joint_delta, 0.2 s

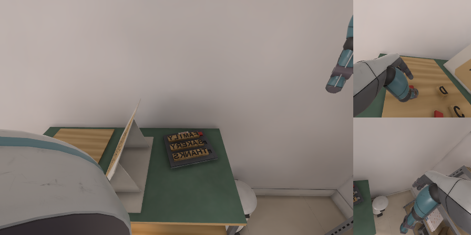R joints 118 20 -63 111 70 -113 81, 597 76 1374, 0 0 -100, 100 0 0, 119, tips 21 -14 152, 30 130 154, 6 130 155. L joints -14 25 97 75 85 -89 -17, 3 874 888, 57 -41 -71, -60 -80 -2, 20, tips 21 -30 153, 23 -86 155, 9 -54 93. Torso joints 509. Base. Camera 153 65 1493, 53 60 -60, 75 -66 0

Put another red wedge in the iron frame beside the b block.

R500499500500500500500500t500500500m500500500 L502504496483500501484499t500500500i500500500m500500500 B500500500
